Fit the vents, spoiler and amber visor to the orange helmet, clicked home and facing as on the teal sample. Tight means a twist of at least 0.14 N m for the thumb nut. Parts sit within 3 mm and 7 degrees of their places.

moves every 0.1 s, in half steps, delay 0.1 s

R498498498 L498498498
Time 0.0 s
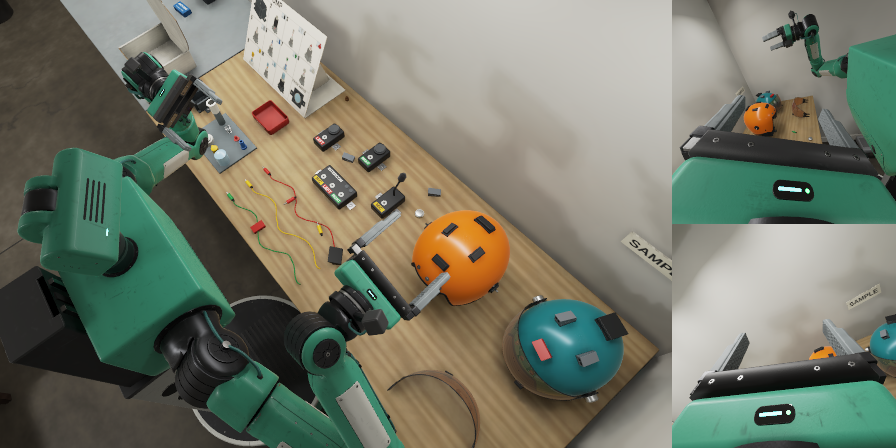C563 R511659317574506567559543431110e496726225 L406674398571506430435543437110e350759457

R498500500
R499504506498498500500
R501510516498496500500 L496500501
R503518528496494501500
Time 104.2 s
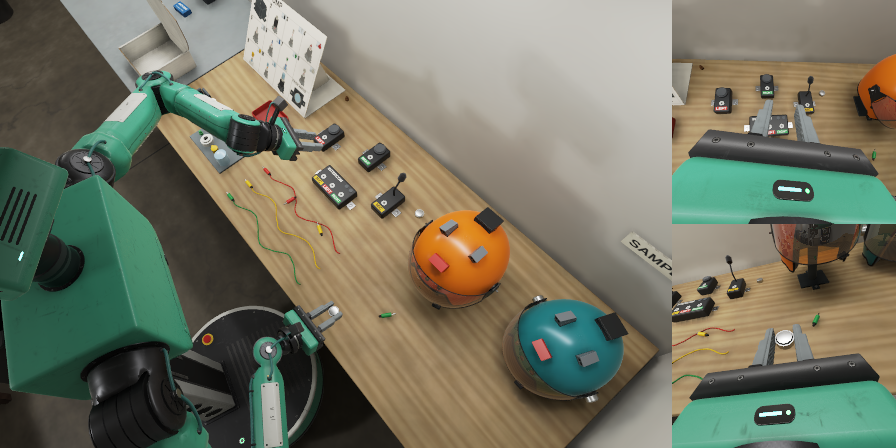C563 R464776326573536558562500421026e434754202 L457732427568565534544500410033e347713464

R500410500
R498434500
R498458500
R500480498
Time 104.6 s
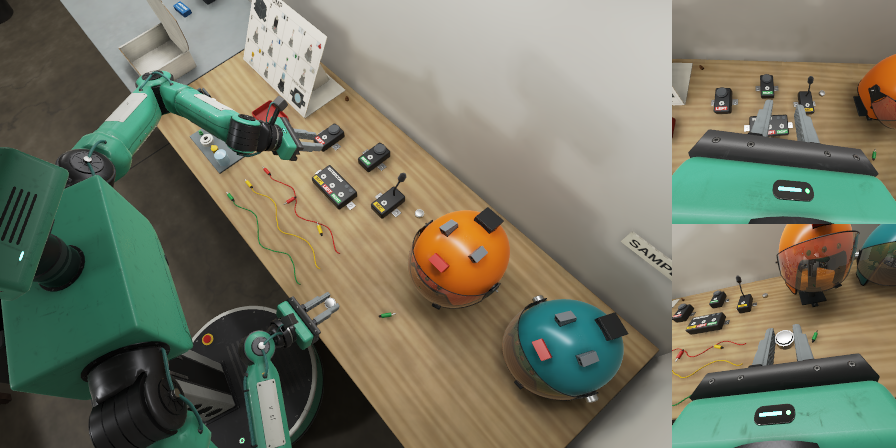C563 R464759326573536558562500421026e440752204 L457732427568565534544500410033e347713464

R500492498
hold
hold
B501496500
B504486500
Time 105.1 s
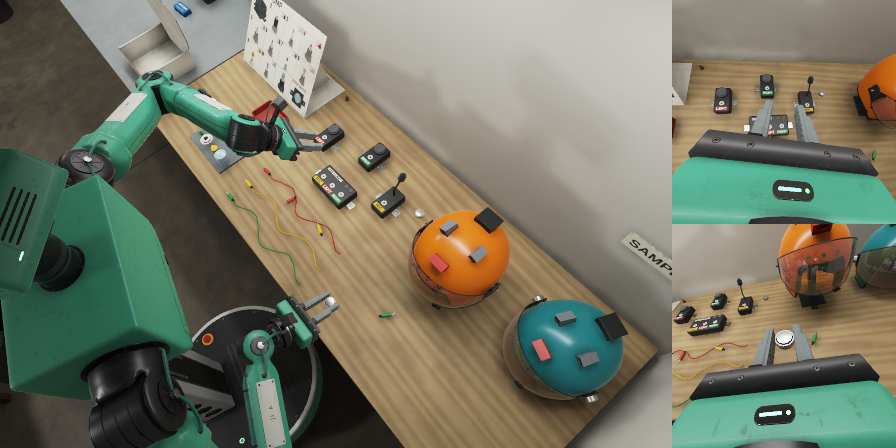C563 R465758326573536558562500421026e441752204 L457732427568565534544500410033e347713464

B508471501
B512458501
R506502491502498500500 B515449500
B516445500
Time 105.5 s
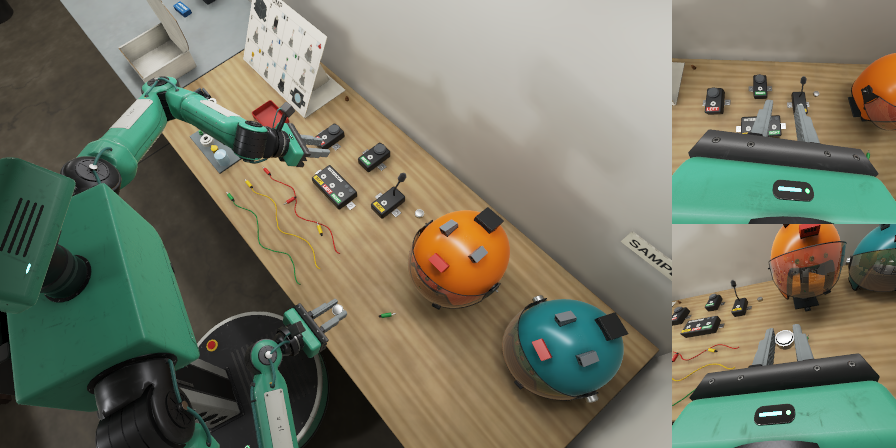C563 R472758319573536558562500421026e448752196 L464732419569565533544499410033e355714455

B516446501
B514454501
B510466500
B505480500
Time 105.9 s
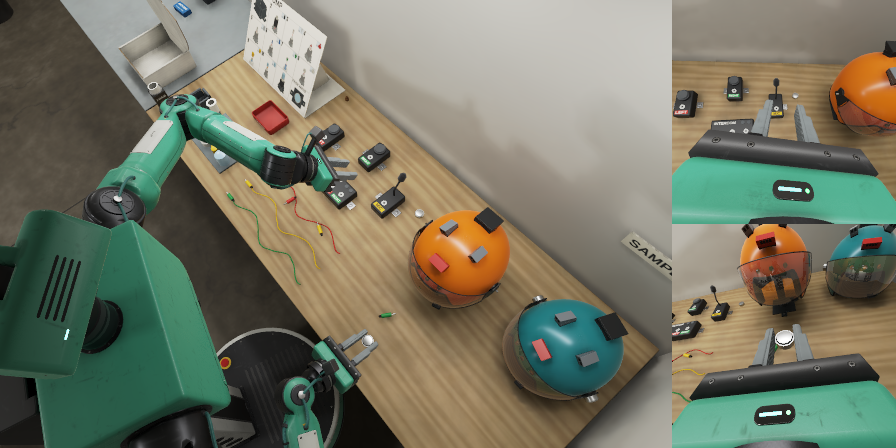C563 R489758300573535559563501422026e464752179 L481732401568565534544500410033e370713439

hold
hold
hold
hold
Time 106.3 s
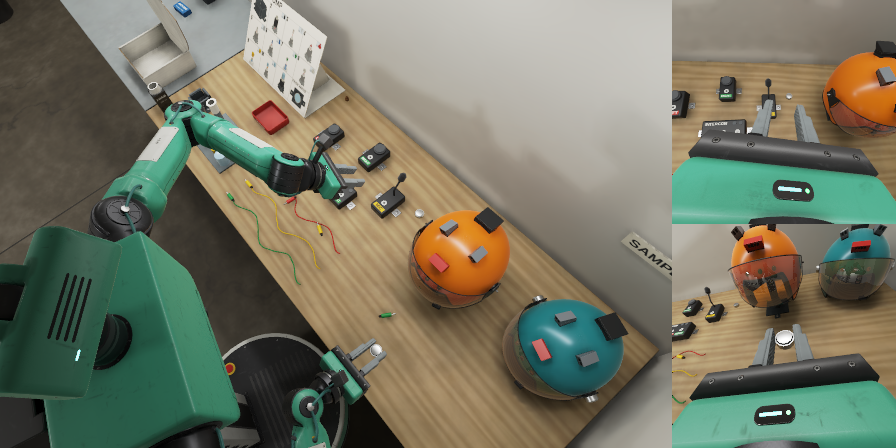C563 R491758297573535559563500422026e468752175 L483732398568565534545500410033e373713435

hold
hold
hold
hold
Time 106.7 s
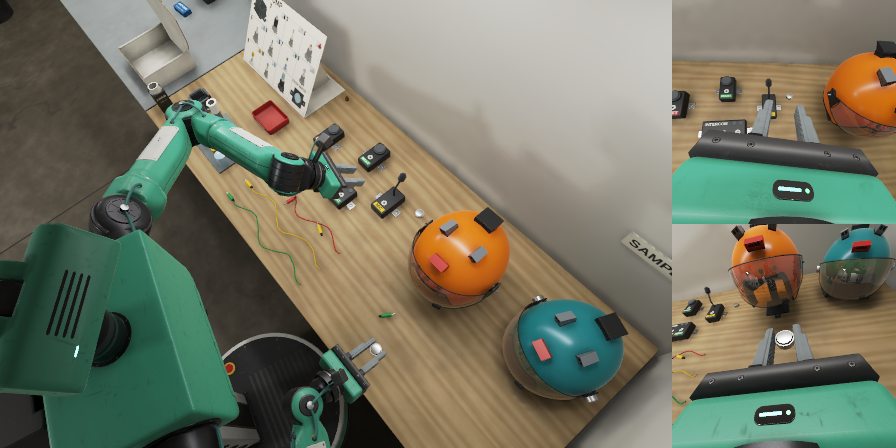C563 R491758297573535559562500422026e468752175 L484732397568565534544500410033e373713435

hold
R498498498
R500498498
R500500500503502504500
R505502503508506509500
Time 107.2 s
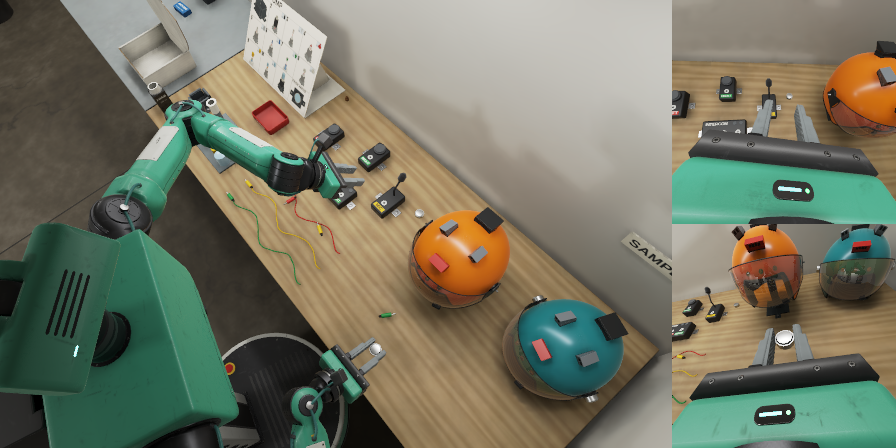C563 R491758297573535559563500422026e468752175 L484732398568565534544500410033e373713435

R512506508514512518500
R523508512519516527500
R541512515525518534500
R558516516529522537500
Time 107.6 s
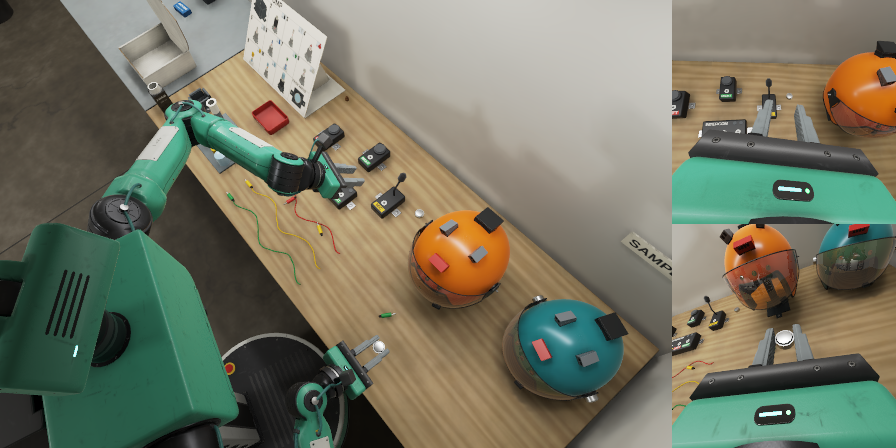C563 R494759299573539556555515418026e467754178 L483732398568565534545500410033e373713435

R574518513534522538500
R585518511536520538500
R597516508536518538500
R601514510535516536500
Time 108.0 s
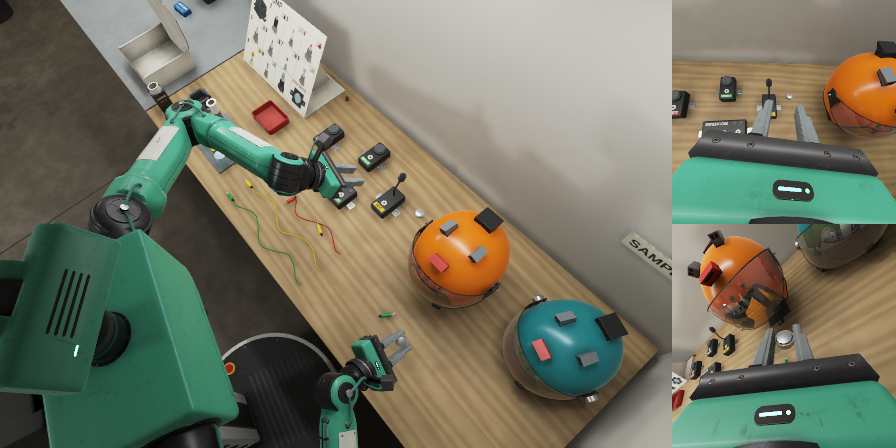C563 R510763302569546556534548419026e469755180 L484732398568565534544500410033e373713435

R604510511537514534500
R606508513537512534500
R603504517539508533500
R600498522539506533500
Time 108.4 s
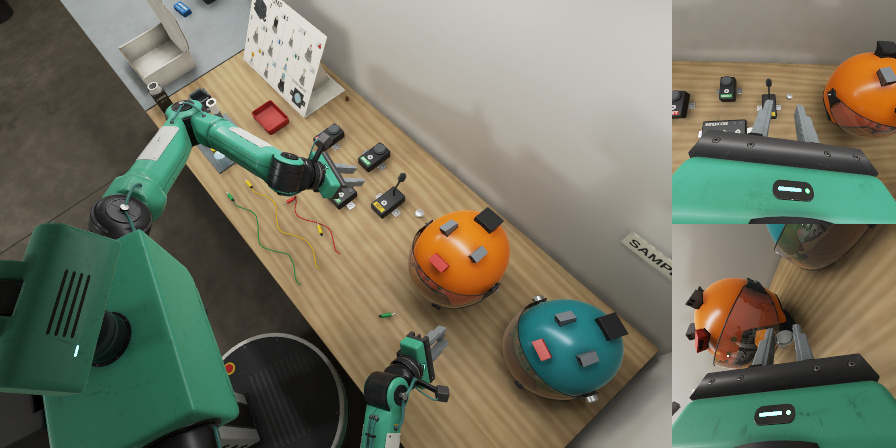C563 R532766305563548561509574433026e474753182 L484732398568565534544500410033e373713435

R589492530539504535500
R576486537541502535500
R558480540539502533500e537490536
R541478537532500529500e533490533
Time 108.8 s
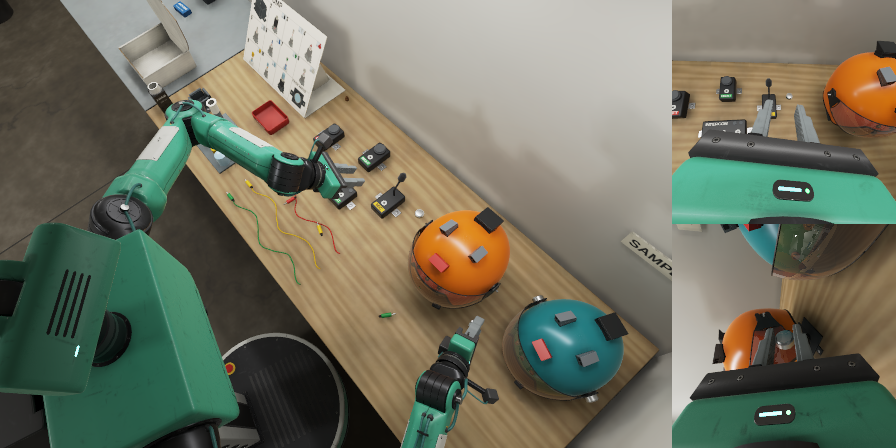C563 R552765311553542573486590458026e483749187 L484732398568565534545500410033e373713435

R524480528522498520500
R510486519515498514500
R502492510
R499496504504500501500
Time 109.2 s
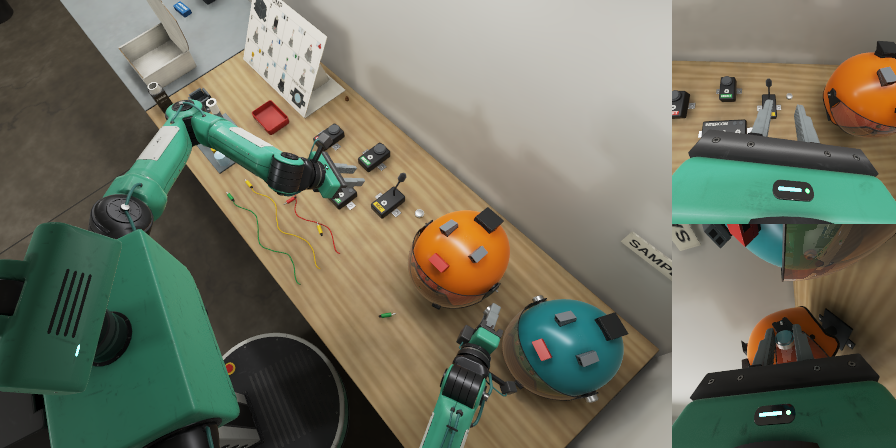C563 R559761318546537581470592475026e488747192 L484732398568565534545500410033e373713435

hold
hold
hold
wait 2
R500500502
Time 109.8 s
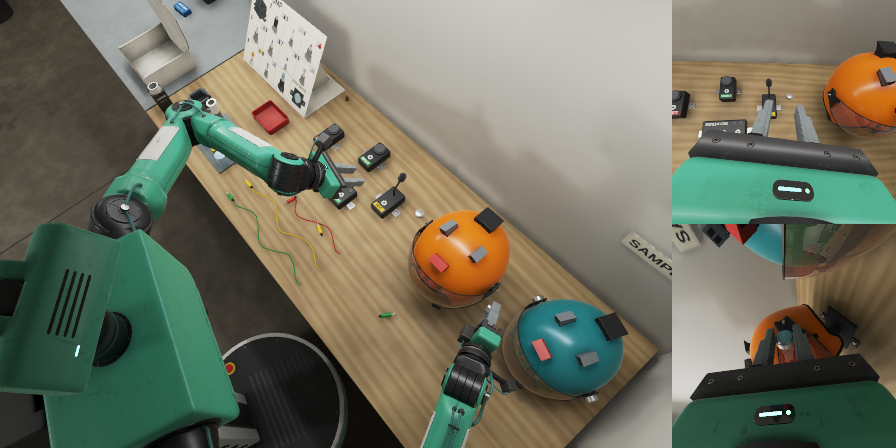C563 R559761318546535581470592477026e488747193 L484732398568565534545500410033e373713435

R505504507498498500500
R514506512
R523508516
R526512522500498498500
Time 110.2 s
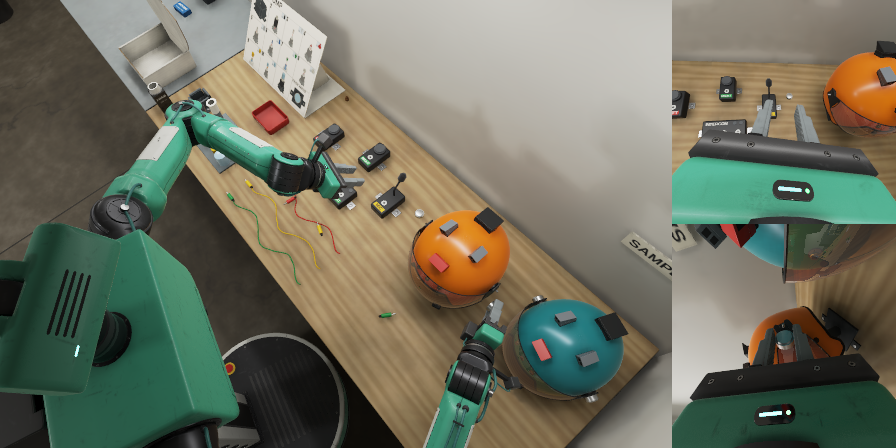C563 R561762320545536581470592476026e490746194 L484732398568565534545500410033e373713435

R527510523
R521510523
R514508522
R505504517
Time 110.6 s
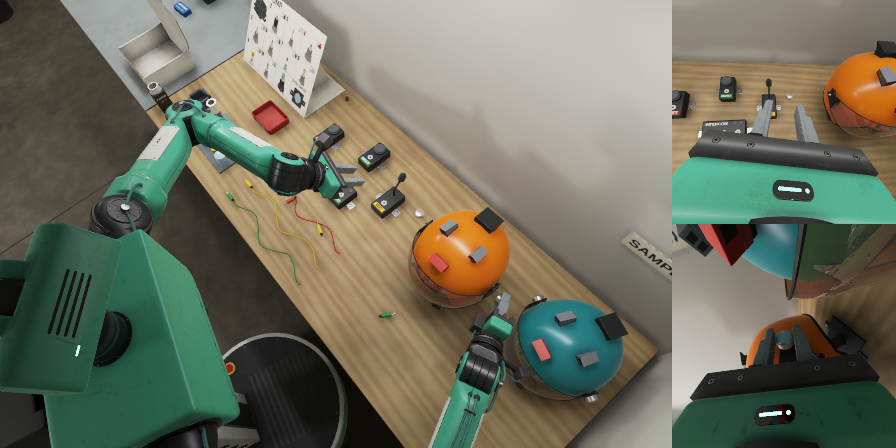C563 R567765326545536582471592475026e494745200 L484732398568565534544500410033e373713435

R501502514
R498500509
R499500504
R496498503
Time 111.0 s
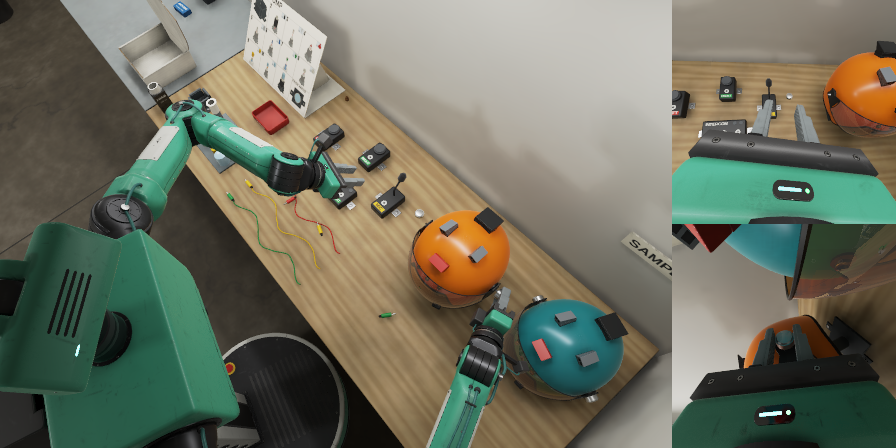C563 R567766328545536582471592475026e495745203 L484732398568565534544500410033e373713435

R494498503
R494498503
hold
R498500498498498500500
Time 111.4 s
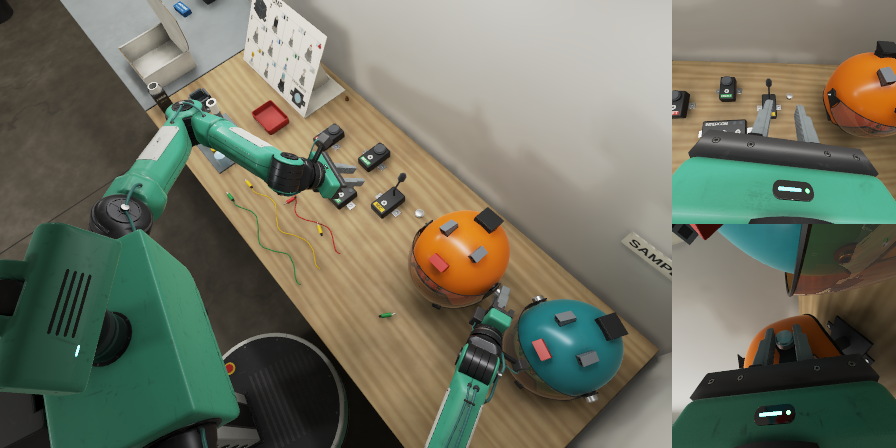C563 R567766329545536582471592476026e495746204 L484732398568565534545500410033e373713435

hold
hold
R496502503
R497502507
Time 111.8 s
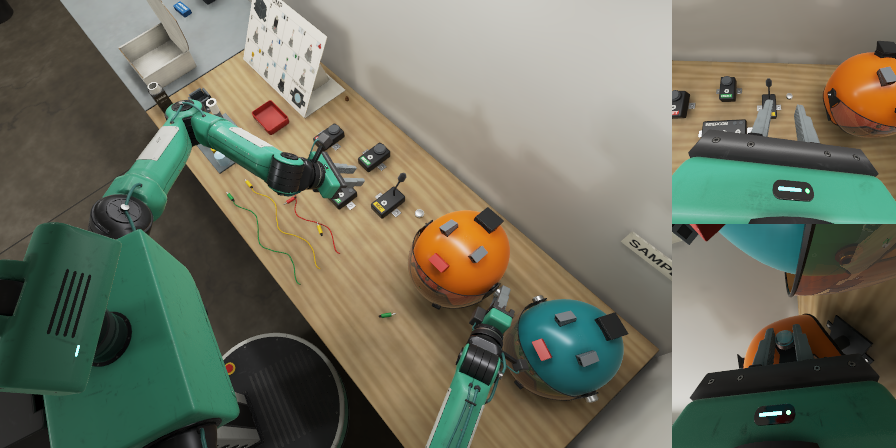C563 R567766329544536582470592475026e495745204 L484732398568565534545500410033e373713435

hold
R497502507
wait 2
R498502509
R500502508
hold
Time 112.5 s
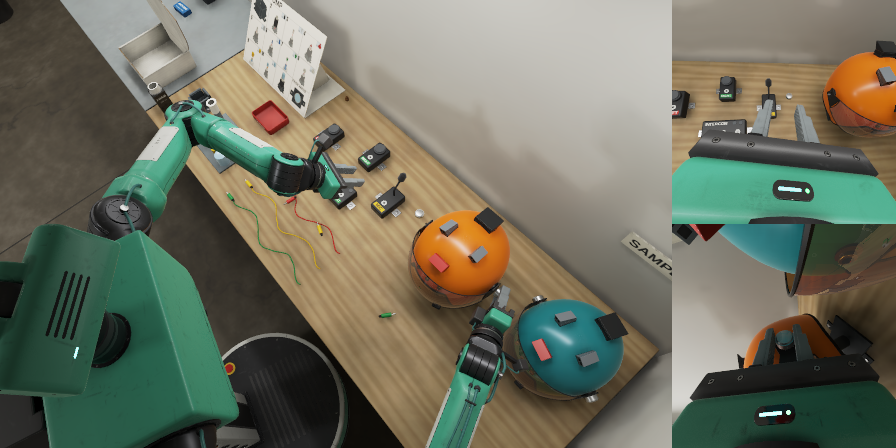C563 R567766329544536582470592475026e495745204 L484732397568565534544500410033e373713435

R498500509
R497498507
R495498507
R495498505
R493500505
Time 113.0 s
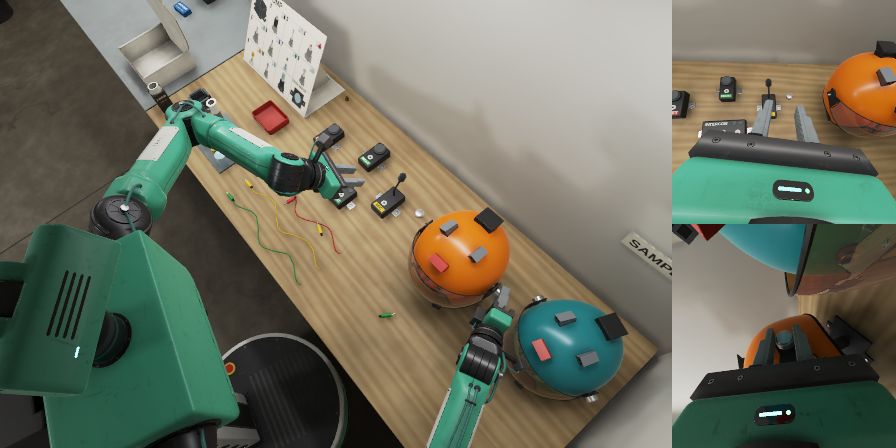C563 R567766329544537582470592475026e495745204 L484732397568565534544500410033e373713435

R493502505
R493504505
R495506507
hold
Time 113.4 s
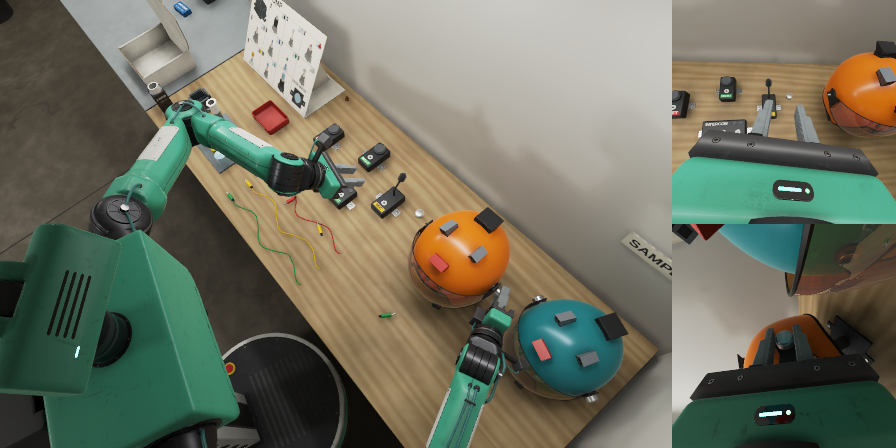C563 R567766329545536582471592475026e495746204 L484732397568565534544500410033e373713435

R498504509
hold
R498502509
R495502507
hold
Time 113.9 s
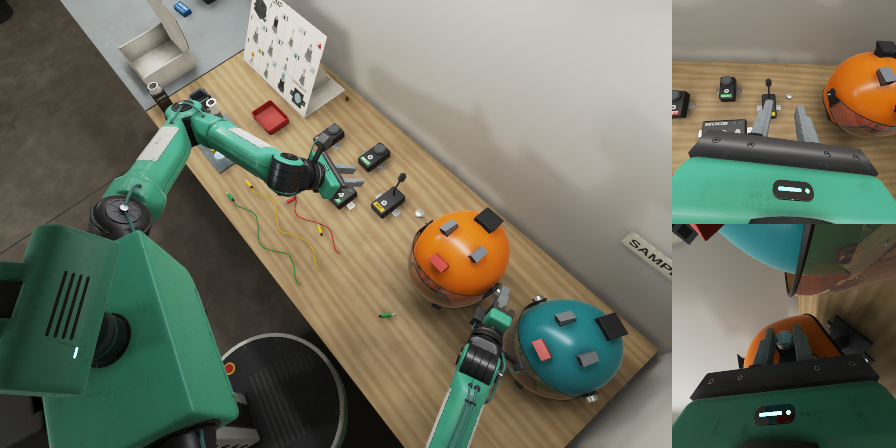C563 R567766329545536582470592475026e495745204 L484732397568565534544500410033e373713435

hold
hold
R495502505487500517500
R493504503472500534500e533470524
R491504504461500544500
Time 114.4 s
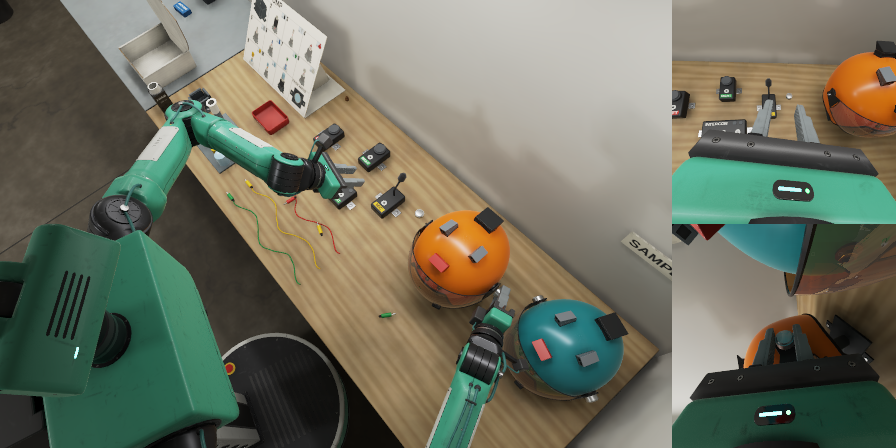C563 R567766329543541580466590472026e496744205 L484732397568565534545500410033e373713435

R491504504459500550500
R490504502455500555500
R490504502454500557500
R490504502454500557500
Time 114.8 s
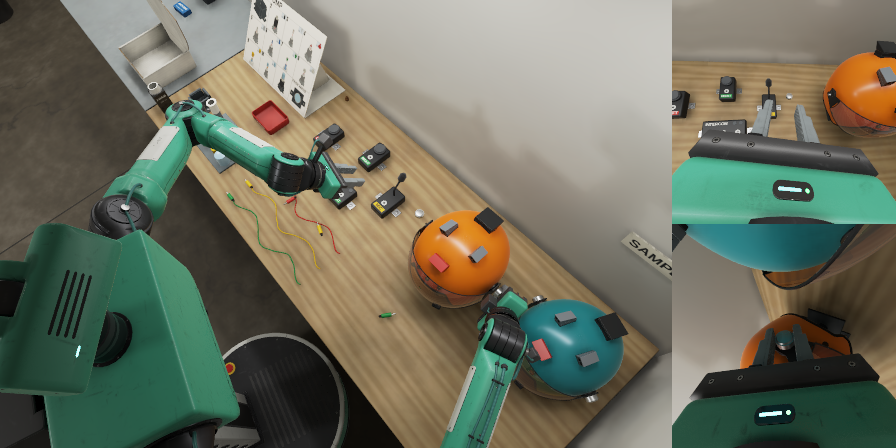C563 R566767329522575563438560449026e507733215 L484732398568565534545500410033e373713435

R490502502455500553500
R490500500460500548500
R490498500467502541500
R492496501482502524500
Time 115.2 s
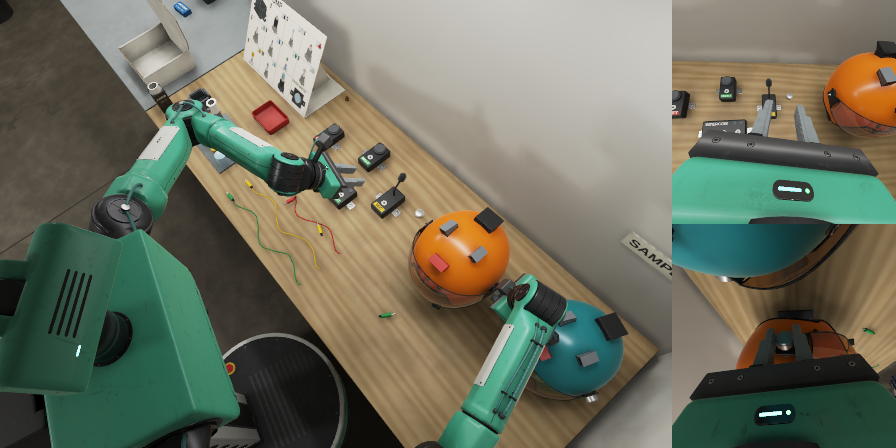C563 R565768328487593534424513437025e514721236 L484732398568565534545500410033e373713435

hold
R494496503500500500500
hold
hold
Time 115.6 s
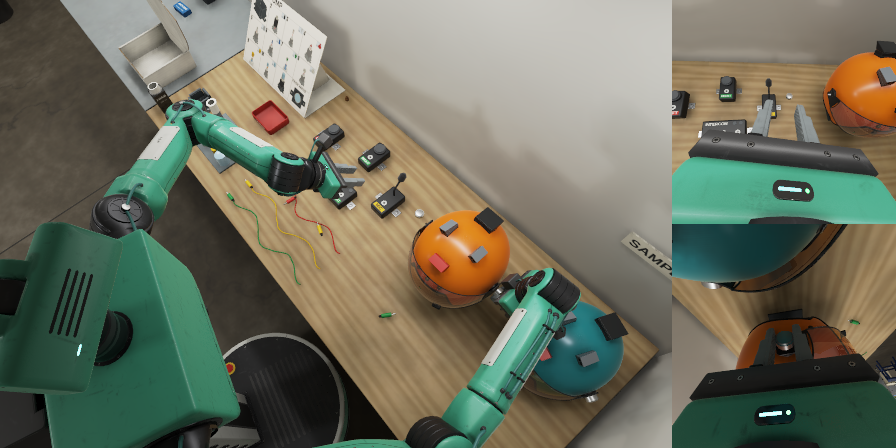C563 R565768328478594527423499437025e515718244 L484732398568565534544500410033e373713435

R498496498
R501496496
hold
R501496496
hold
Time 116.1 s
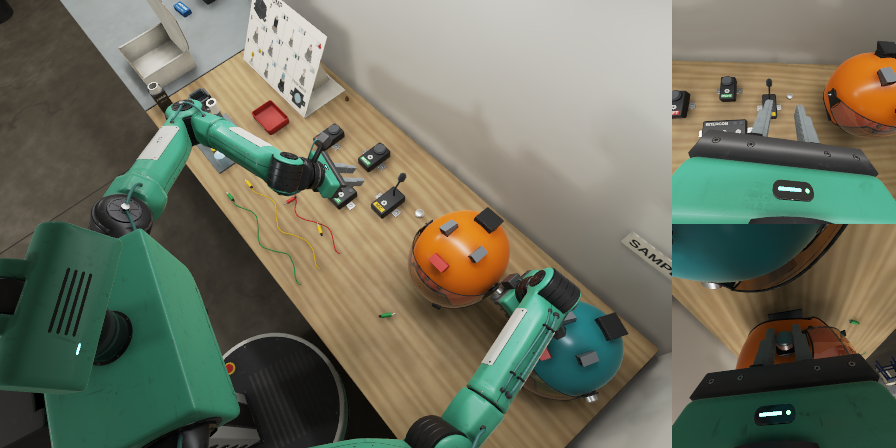C563 R565768328477594527423499437025e515718244 L483732398568565534545500410033e373713435

hold
R501496496500500500514
hold
hold
hold
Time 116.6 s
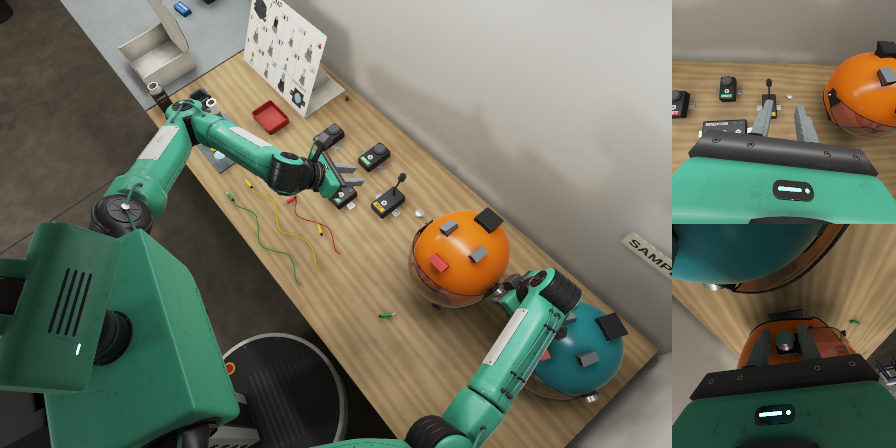C563 R566768327477594527422499437039e515718244 L484732398568565534544500410033e373713435

R498500500510500486500
R500500502526502463500
R504500499540502444500
R504496499550502432500
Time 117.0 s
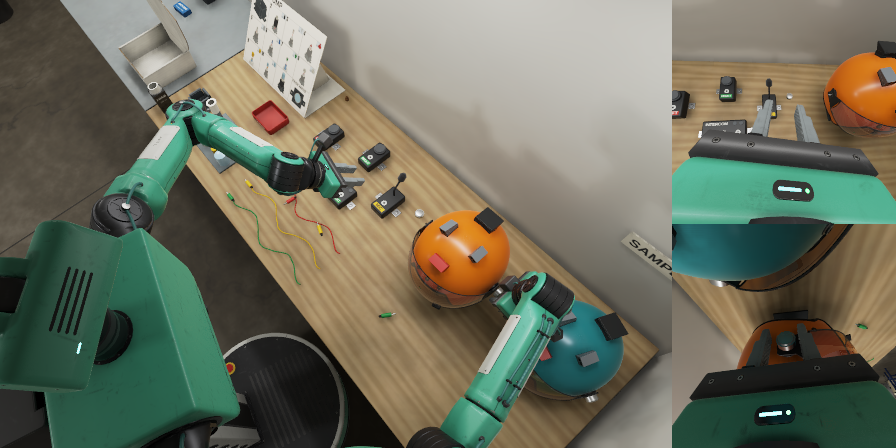C563 R566768328489593534423514438039e514722236 L484732398568565534544500410033e373713435

R504494501555504427500
R505492503557504424500
R503492506557504424500
R501490508557506424500
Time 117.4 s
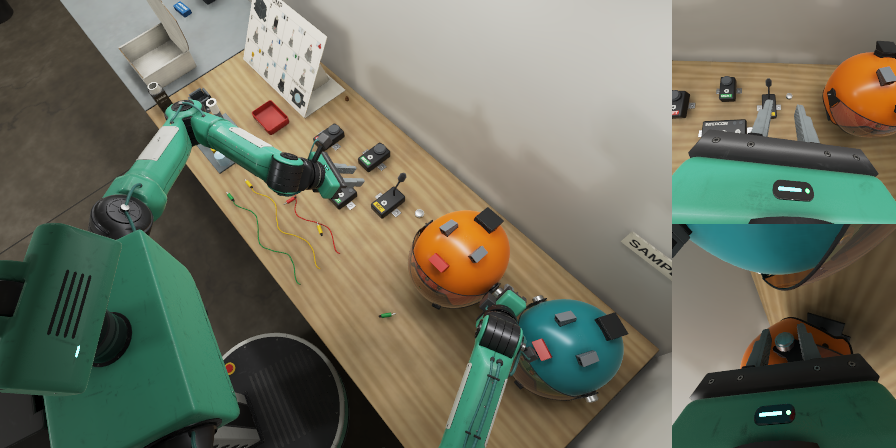C563 R567767328535568565445571456039e504736211 L483732398568565534544500410033e373713435

R497488507556506429500
R496492503551506434500
R497498496538506452484
R497504496518504476500
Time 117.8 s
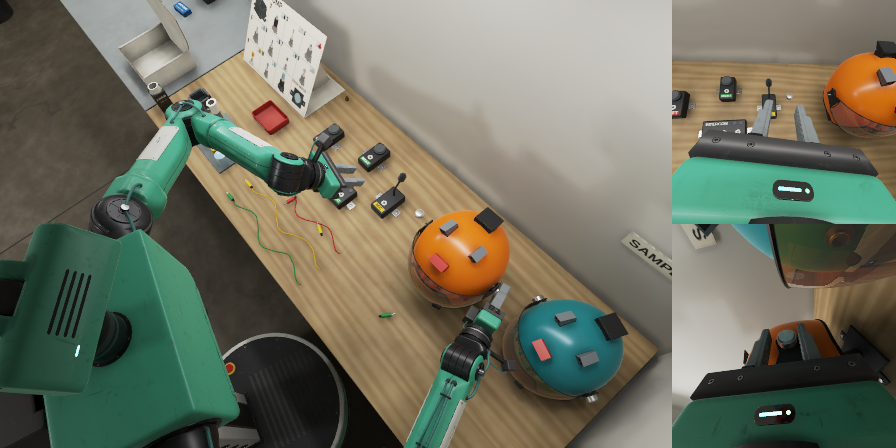C563 R567764330559513580490599491039e483758209 L484732398568565534544500410033e373713435

hold
R502500498500500500495
hold
hold
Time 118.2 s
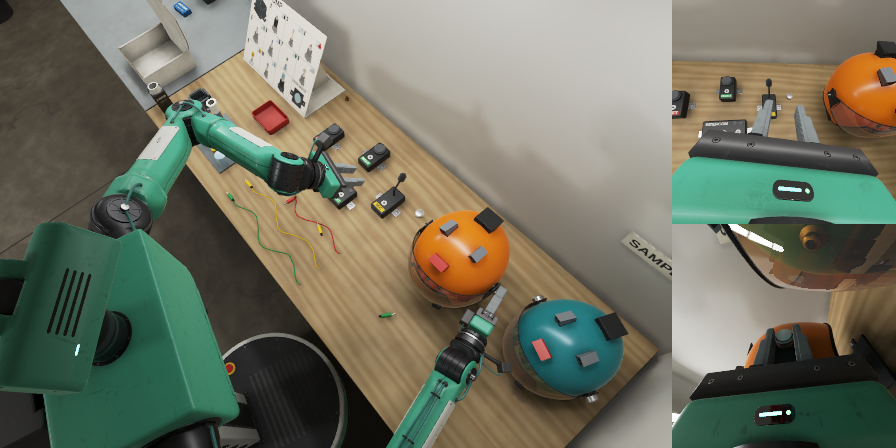C563 R567765330560501580500600499025e476763212 L484732398568565534544500410033e373713435

R502500498490502512500
R502502498472502536500e558452475
R502506500457500555500
R502508498449500564500e615396495
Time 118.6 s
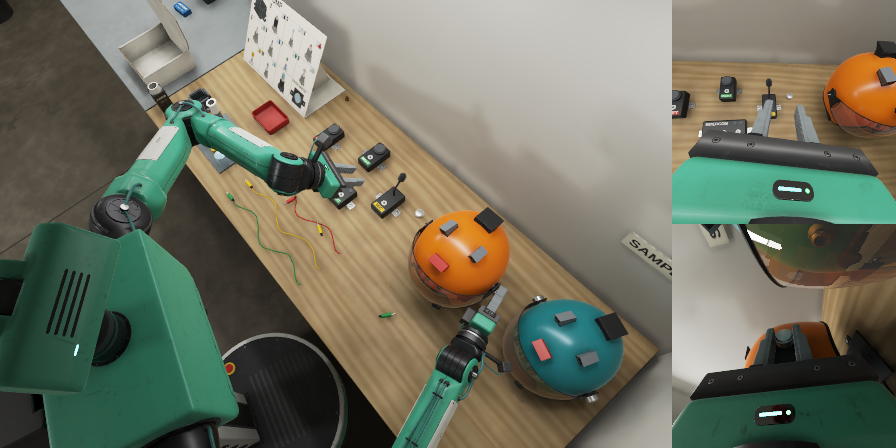C563 R567765330559515579488599490025e482759209 L483732398568565534544500410033e373713435

R499508496442502570500e606398531
R499510496440502570500
R497508494440502570500
R497508494440502570500
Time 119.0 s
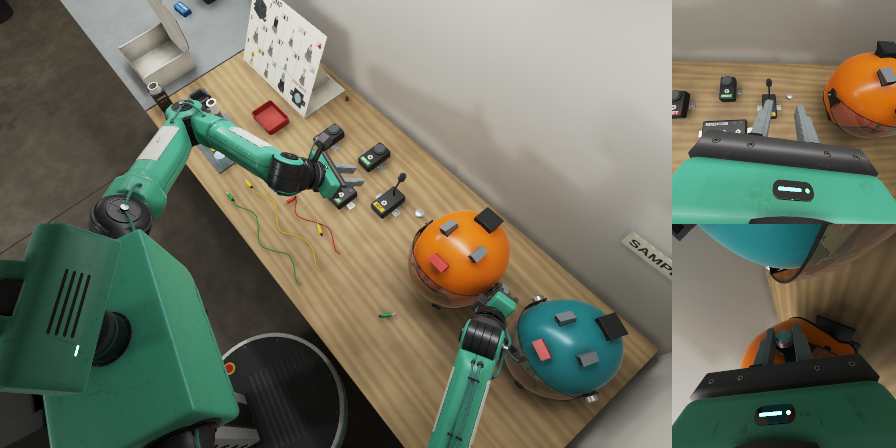C563 R566767329537570561444569454025e504737213 L484732398568565534545500410033e373713435

R497506493443502568500
R497504493448502561500
R497502494461502544500
R497500494481502520500
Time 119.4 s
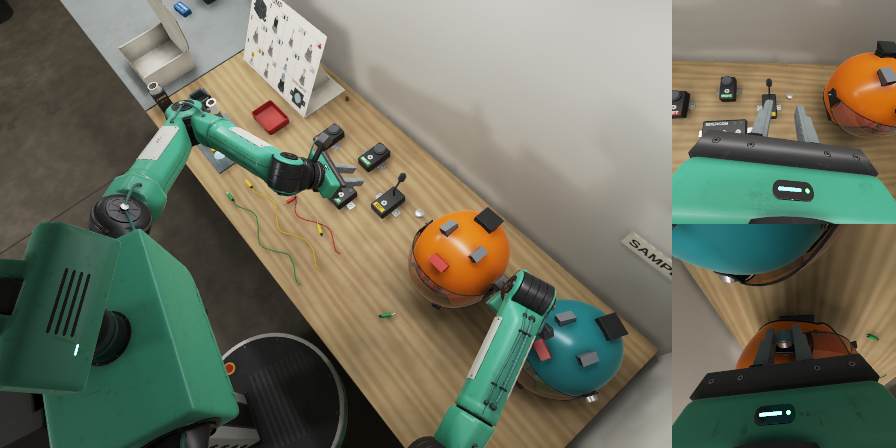C563 R565768328494596526423512437025e514722239 L483732398568565534545500410033e373713435

R499500496
hold
hold
R499500496498500500514
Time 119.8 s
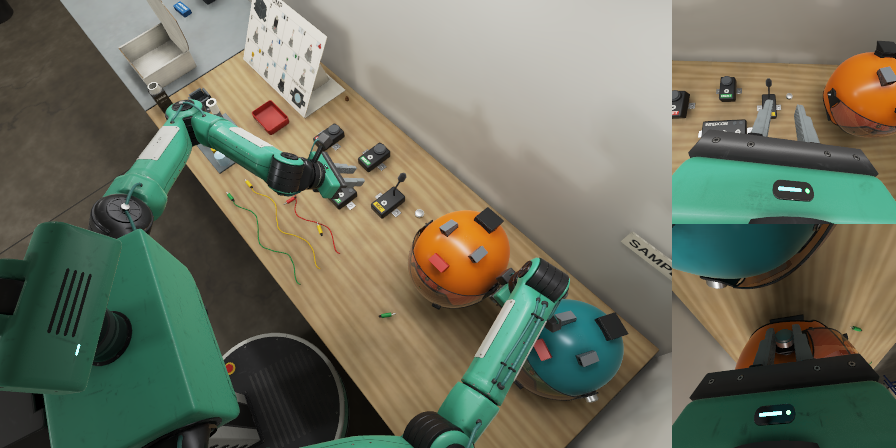C563 R565768328485597519422500437025e514718245 L483732398568565534544500410033e373713435

hold
R500500498
hold
R500498498510500488500
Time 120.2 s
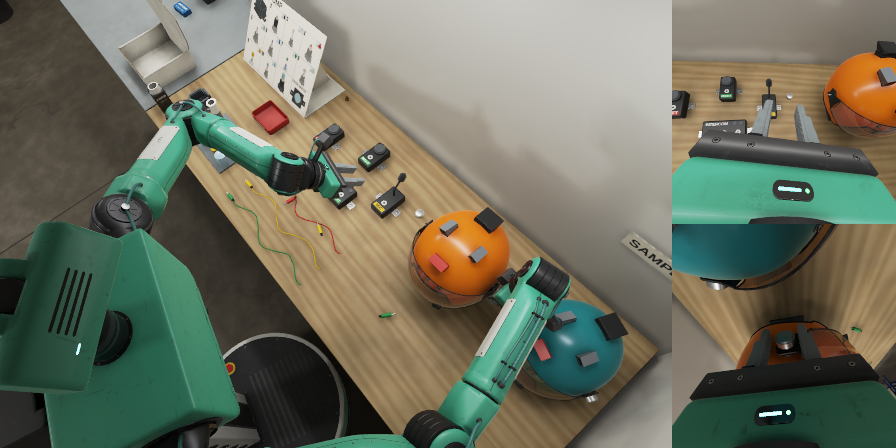C563 R565768328485597518422499437039e514718246 L484732398568565534545500410033e373713435

R505498495528500466500
R507500493545500445500
R507496497555500435500
R505492503560500430500
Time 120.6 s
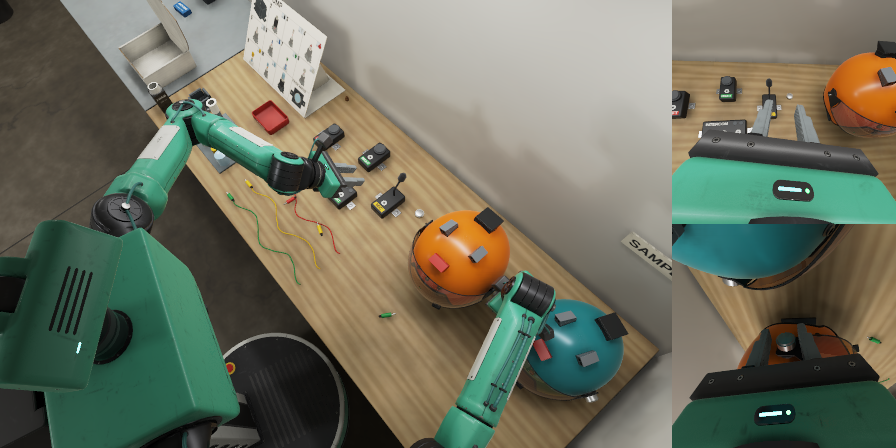C563 R566768328507594535425528440039e512726230 L484732398568565534544500410033e373713435

R503492506562500427500
R503490506560500428500
R501490506560500428500
R499490504558498428500
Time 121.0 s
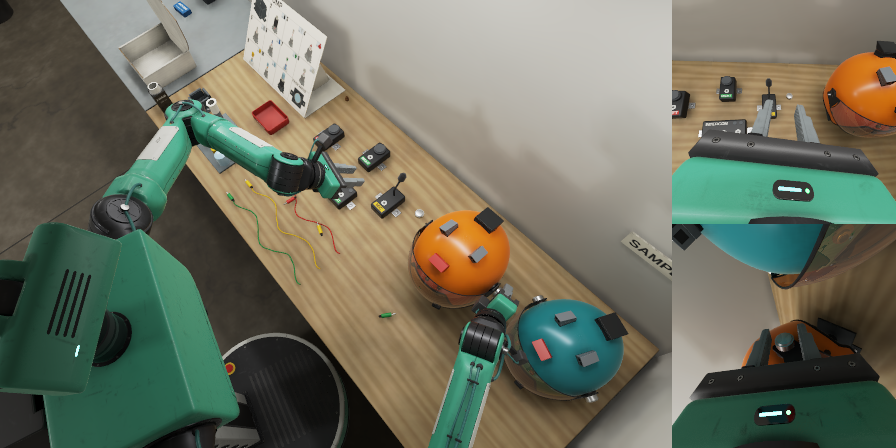C563 R568767329547556568455582464039e499742209 L483732398568565534544500410033e373713435

R496492501553498435500
R496496499538500452483
R498502498518502476500
R500498498507502493500
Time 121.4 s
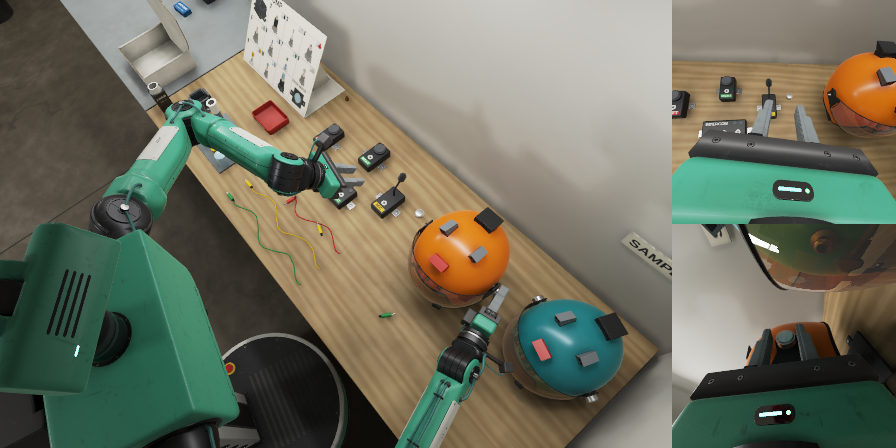C563 R567765330560505580497600496026e479761211 L484732398568565534544500410033e373713435

hold
R502500500490502514495
R502502500472500536500e568444471
R502504500457500555500
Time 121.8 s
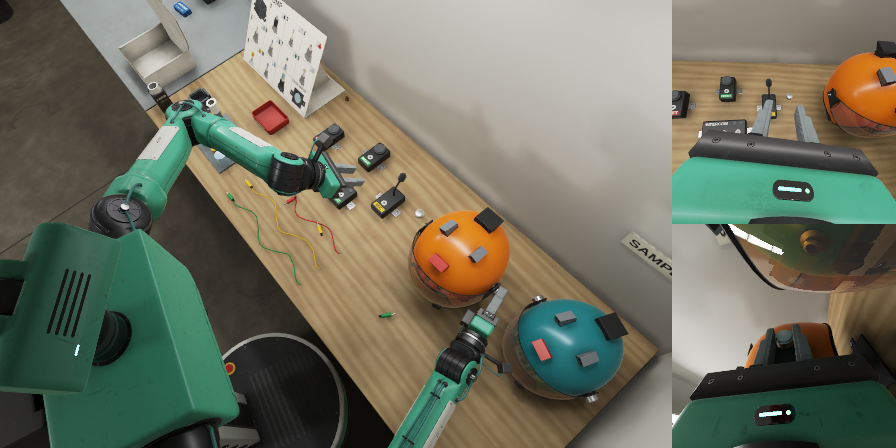C563 R567765330560505580497600497025e478762211 L483732398568565534544500410033e373713435

R500508498447502565500
R500508498444502569500
R499510496440502572500
R497510496440502570500
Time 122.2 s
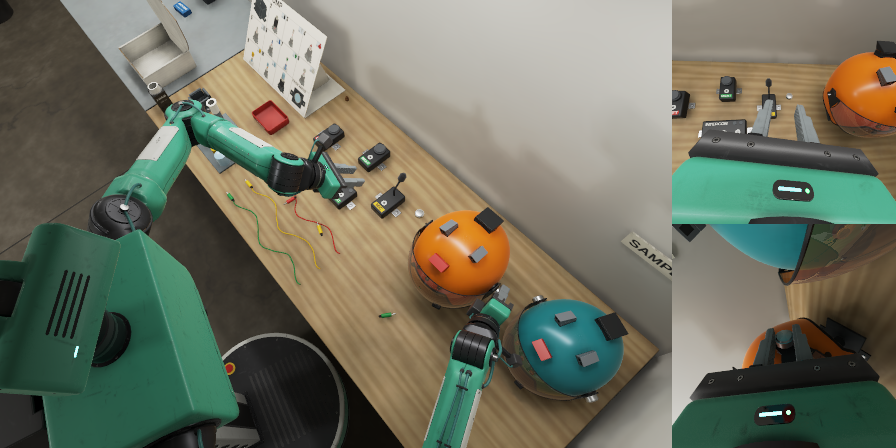C563 R567766329546557568454581463025e501739208 L484732398568565534545500410033e373713435

R497508494440502570500
R495506495443502568500
R495506495448502561500
R495502495461502544500
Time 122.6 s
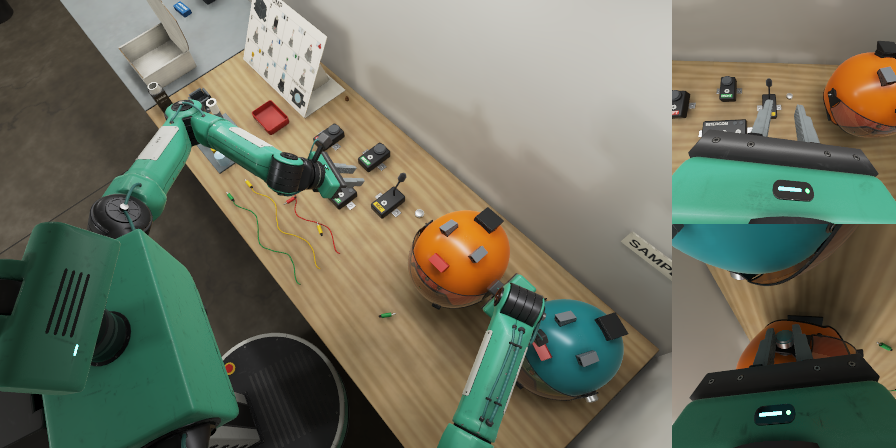C563 R566767328504594535425526439025e514722231 L483732398568565534545500410033e373713435

R497502496481502520500
hold
hold
hold
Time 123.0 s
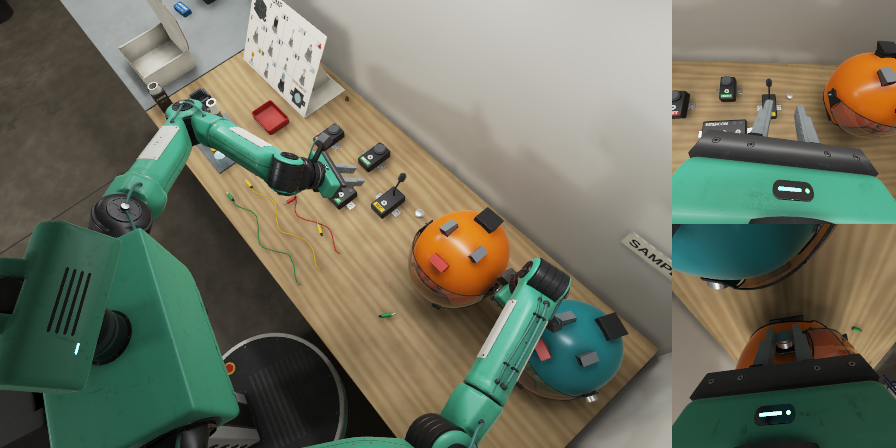C563 R565767328485597519422500437025e515716245 L483732398568565534544500410033e373713435

R499502496498500500514
hold
R498500498
hold
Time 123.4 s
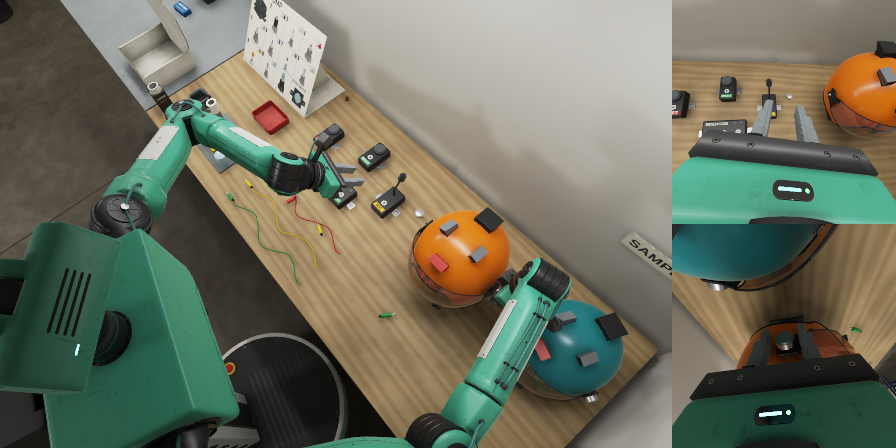C563 R565768328485597518422499437039e515716245 L484732398568565534545500410033e373713435

R500496498510500488500
R506498497528500466500
R507500495545500445500
R506498497555500435500
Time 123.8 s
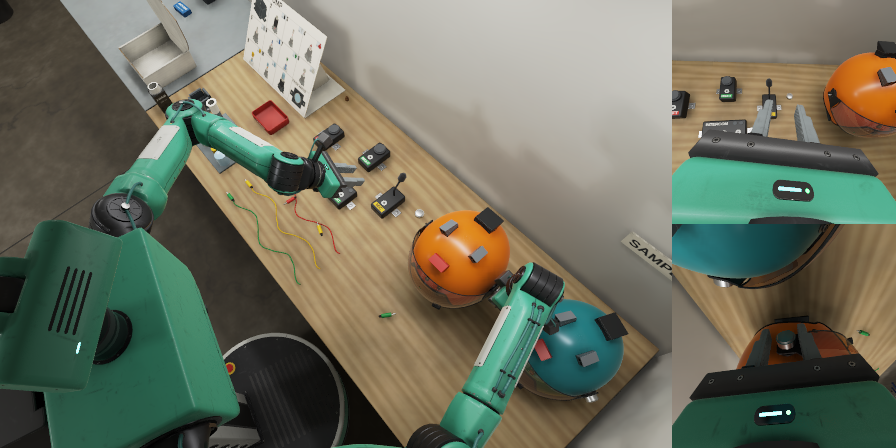C563 R566768328496596526423514438039e515720237 L484732398568565534544500410033e373713435

R504494501560500430500
R505492503562500427500
R503490506562500427500
R499490506560500428500e402610463
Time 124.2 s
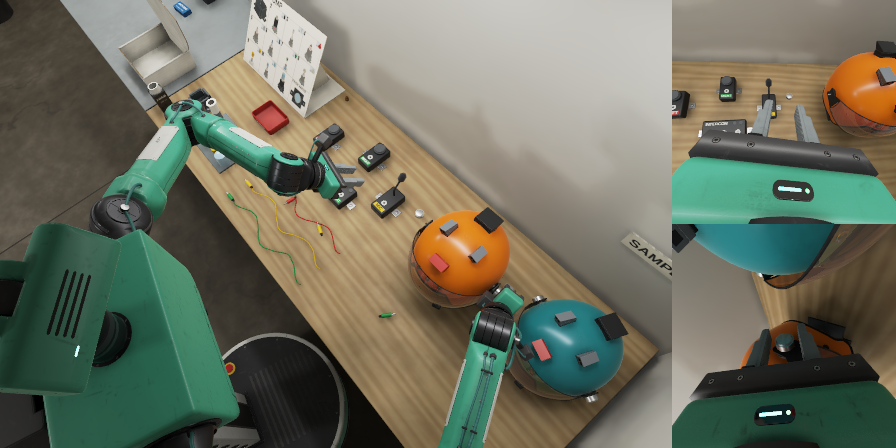C563 R567767328539569561445571456039e505734211 L483732398568565534544500410033e373713435

R497488507558498430500e380628502
R496492503553500435500e375624538
R497498496538502452483e401588549
hold
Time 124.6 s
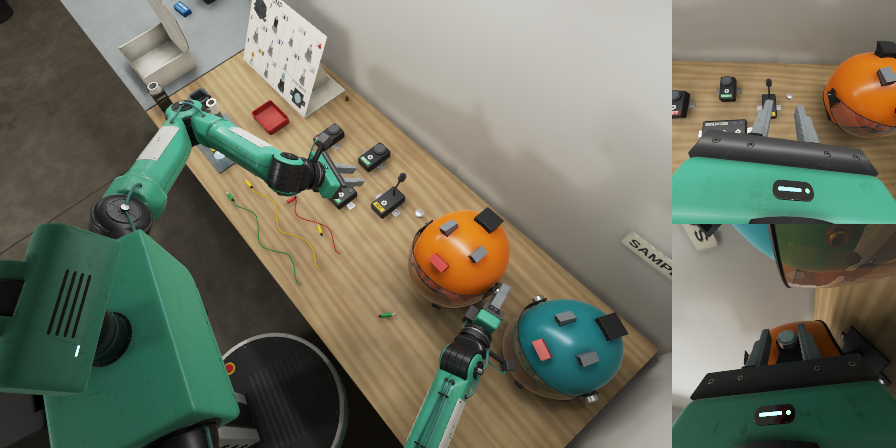C563 R567764330559513580490599492039e483758209 L483732398568565534545500410033e373713435

R502500498505502493500
hold
R502500498492500512500
R502502500474500535495e577436465
